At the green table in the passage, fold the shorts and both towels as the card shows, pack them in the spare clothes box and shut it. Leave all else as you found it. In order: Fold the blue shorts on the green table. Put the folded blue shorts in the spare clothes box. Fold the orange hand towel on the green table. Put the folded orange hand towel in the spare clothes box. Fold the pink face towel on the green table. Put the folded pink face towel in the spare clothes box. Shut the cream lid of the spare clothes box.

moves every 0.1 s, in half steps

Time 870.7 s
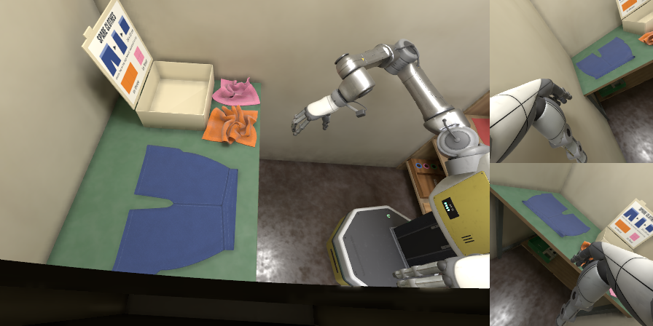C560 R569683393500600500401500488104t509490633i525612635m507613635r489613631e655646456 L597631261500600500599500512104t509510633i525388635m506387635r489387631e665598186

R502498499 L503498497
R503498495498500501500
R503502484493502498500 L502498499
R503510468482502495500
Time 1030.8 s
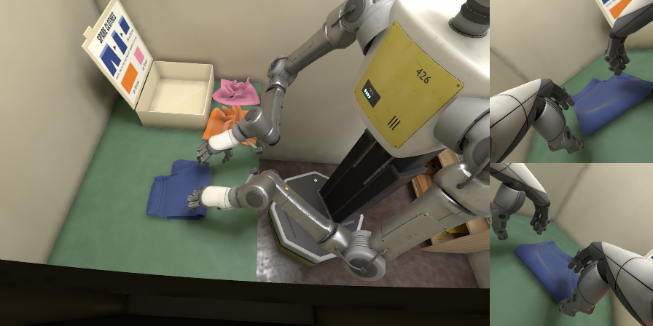C560 R476693361474596493407473474065t512510634i525590635m506591635r489592631e543665453 L474694321473596502596527492065t512490634i525409635m506409635r489408631e587671277

R484516488502504493500t500500499i499500500m500499500 L483518507500506494500t500500499i500501500r500501500
R484520488502504493500t500501500i500499500 L485520507498506494500t500498500i500501500m500501500
R484520488502506493500t500499500i500502500 L485520507498506494500t500501500i500498500
R486522490500506494500 L487522506500506492500
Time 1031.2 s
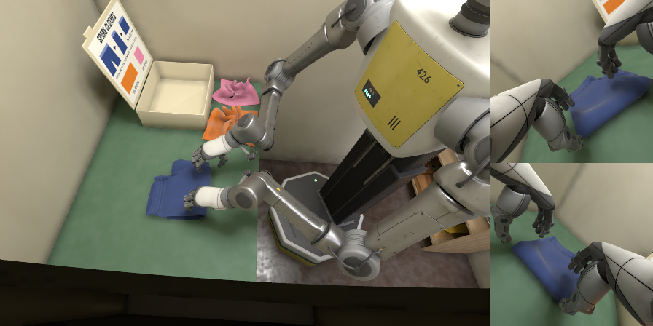C560 R472698358479598495405478477062t512512634i525589635m506590635r489591631e540665448 L470698322478598502597522487061t512488634i525411635m506410635r489409631e582669277

R487522492500504494500i500501500 L489522505500508492500
R488522495502504493500 L489522505500508494500
R493522498502504493500 L492522502500506494500
R496524499501504496500 L494522500
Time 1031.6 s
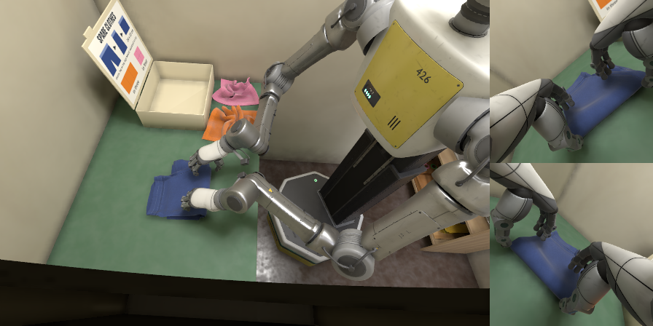C560 R469704357484599497403484480062t512512634i525590635m506590635r489591631e539666444 L468704323484599503597516482062t512488634i525410635m506410635r489409631e578667277

R496524499 L496522499499502498500
R498522501e497500497 L498522501
R500522500 L500522500
R498522501 L500520500
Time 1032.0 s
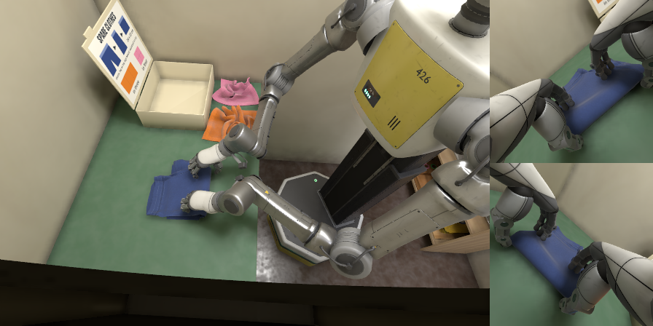C560 R468708357485599497403485481062t512512634i525590635m506590635r489591631e539666443 L467709323485599503597515481062t512488634i525410635m506410635r489409631e577667278

R500520500 L502520499
R502514499 L502514499
R502508499 L502510499
R502504499 L502504499
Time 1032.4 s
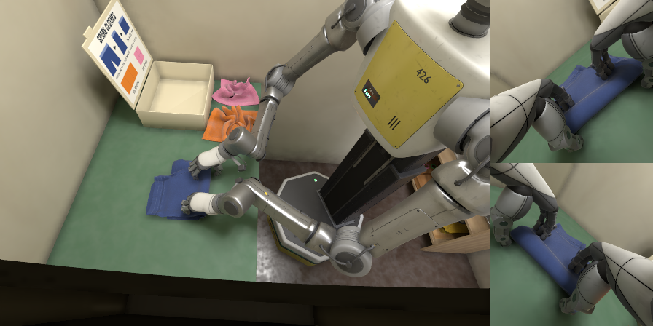C560 R468713357485599497403485481062t512512634i525590635m506590635r489591631e540667443 L466713323485599503597515481062t512488634i525410635m506410635r489409631e578668279

R502504499 L502502499
hold
hold
Rt500499500
hold
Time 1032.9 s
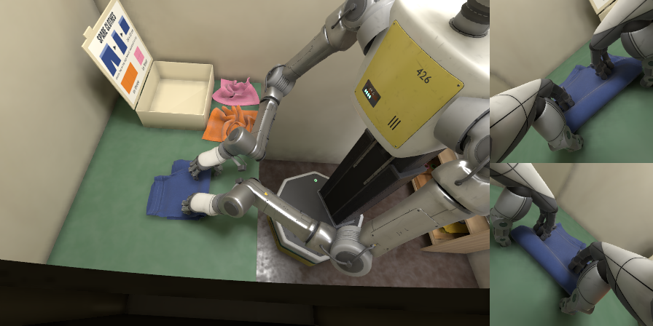C560 R468713357485599497403485481062t512512634i525590635m506590635r489591631e540667443 L466713323485599503597515481062t512488634i525410635m506410635r489409631e578668280

hold
hold
hold
Rt500499500
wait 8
Rt500498500
hold
hold
hold
hold
Rt500498501
hold
hold
hold
hold
R501502502501498502500t500501499i500497500m500497500r500497500 L500498500501502502500t501497500i500504500m500503500r500503500
R499500503500494506500t500503499i500495500m500495500r500495500 L498498501502506506500t501495500i500505500m500505500r500505500
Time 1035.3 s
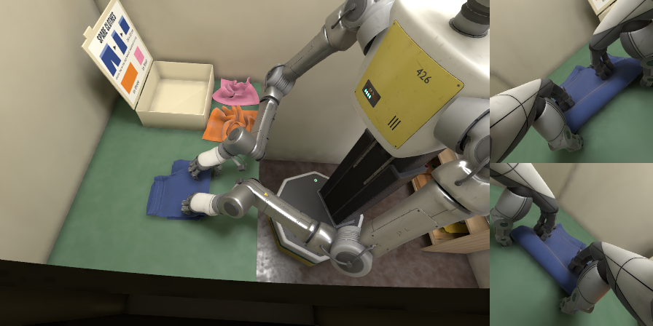C560 R468713357485599497403484480061t512512634i525589635m506589635r489590631e540667443 L466713323484599504597516480059t512487634i525412635m506412635r489410631e578668279

R497500503499494509500i500495500r500495500 L497498499502506506500i500505500m500505500r500505500
R499500503498496507500t501505500i500495500m500495500r500495500 L499498498502504506500t501496500i500505500m500505500r500505500
R499500503498496507500t501505500i500495500m500495500r500495500 L500498500500504508500t501496500i500505500m500505500r500505500
R499500503499494509500i500495500m500495500r500495500 L500498500500504508500i500505500m500505500r500505500
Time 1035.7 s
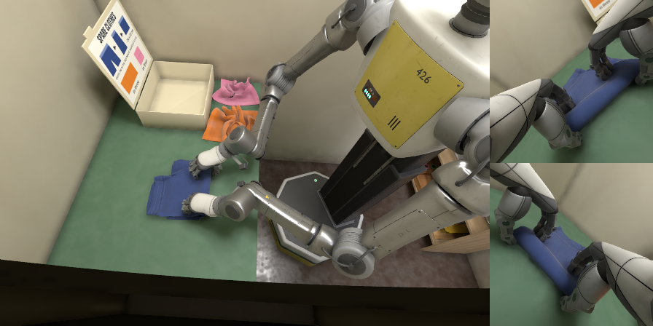C560 R467713357480598495405480477052t513515634i525583635m506584635r489584631e541667445 L465713323480598505595521477049t513482634i525417635m506417635r489416631e579668278

R501500502497494511500t501504500i500495500m500495500r500495500 L499498498502504508500t501496500i500504500m500505500r500505500
R501500504497496511500t501504500i500496500m500495500r500495500 L501498497503506510500i500504500m500505500r500505500
R501502504497496511500i500496500m500495500r500495500 L501498497504506511500t501496500i500504500m500505500r500505500
R499502503497496511500t501504500i500496500m500495500r500495500 L501498497504504511500t501496500i500504500m500505500r500505500
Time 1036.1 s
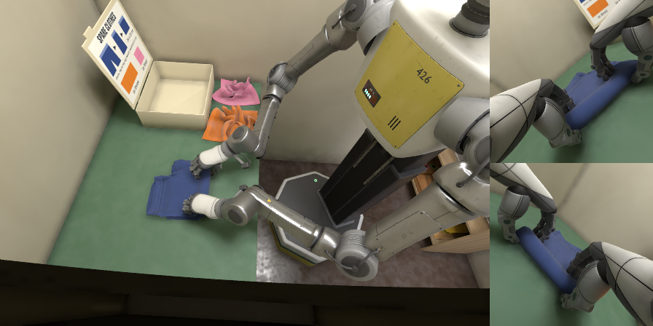C560 R467712358472596492408471473041t514520634i525577635m506577635r489577631e543667447 L465713323472596508592529473039t514478634i525423635m506424635r489423631e581669277

R499502504497496511500i500496500m500495500r500495500 L501500497504502511500i500504500m500505500r500505500
R499502504495496512500t501503500i500496500m500495500r500495500 L499500498504502511500t501496500i500504500m500505500r500505500
R499502504496498514500t500503501i500496500m500495500r500495500e513504507 L499500498504502513500t501496500i500504500m500505500r500505500
R499502504496500514500t500503501i500496500m500495500r500495500 L499500498504500513500i500504500m500505500r500505500
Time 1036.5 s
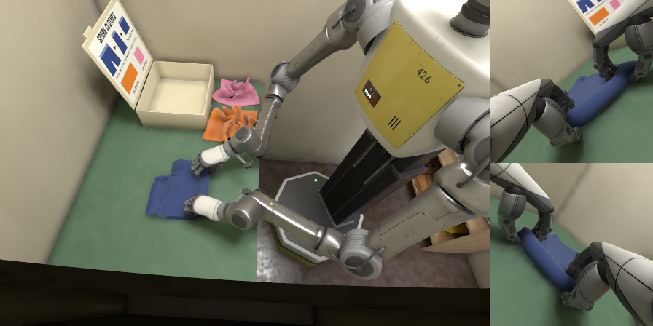C560 R466712358464593489411463472031t514524634i525572635m506571635r489571631e546668449 L464713323464593511589538473030t515474634i525427635m506429636r489429632e585670278

R499504504497500516500t500503501i500496500m500495500r500495500 L499500498504500513500t501496500i500504500m500506500r500506500
R499506504495500516500t501505500i500495500m500495500r500495500 L499502498505500515500i500504500m500506499r500506500
R500506506495500516500t501505500i500495500m500495500r500495500 L501502496505500515500t501496500i500505500m500506499r500506500
R497506505495500516500t501504500i500495500m500495500r500495500 L501502496505500515500i500505500m500506499r500506500
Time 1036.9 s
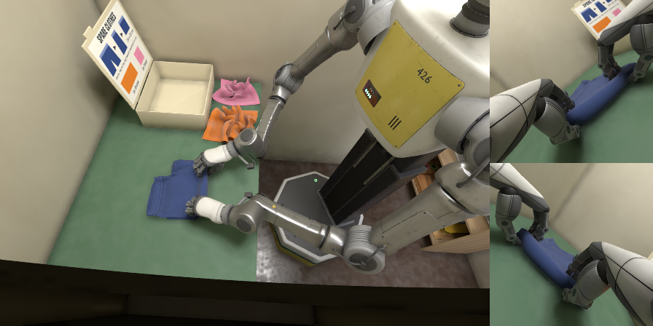C560 R465712359454588486416452474020t515531634i525567635m506566636r489565631e550670450 L464713322454588514584548474020t515470634i525432635m506435635r489436632e589673281

R499506504495500516500t501504500i500495500m500494500r500495500 L499504496505500517500t500497501i500505500m500505500r500506500
R499506504495500518500t500503501i500495500m500494500r500495500 L499504496505500517500t501496500i500505500m500505500r500506500
R500506506495500518500t500503501i500494500m500494500r500495500 L501504496505500517500i500506500m500505500r500506499
R502506506495500516500t500503501i500494500m500493499r500495500 L503506495505498517500t501495500i500506499m500506499r500507499
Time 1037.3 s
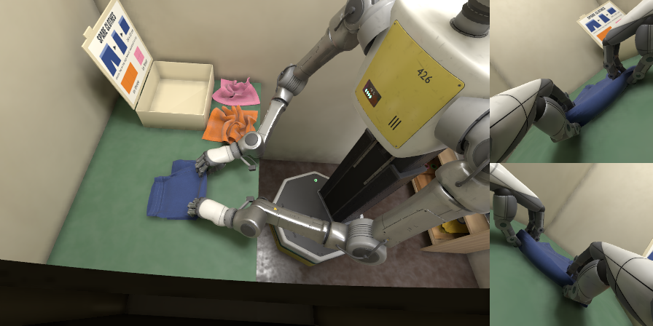C560 R465713359444581482423441476011t516535634i525563636m507561637r489559632e555671449 L463713322444581518577559476012t516466634i525436636m507439636r489442632e593676287

R501506504496500514500t501504500i500493499m500492498r500495500 L505506496504498513500i500507499m500507499r500506499
R501508504497500511500t500500499i500492499m500491498r500494500 L505506496503500510500i500507499m500507499r500505500
Ri499492499m500496498r500494499 L501504497502500506500t500501500m500507499r500504500
R501506502t500502500i499495499m500496498 Lt500501500i499507499m500507499
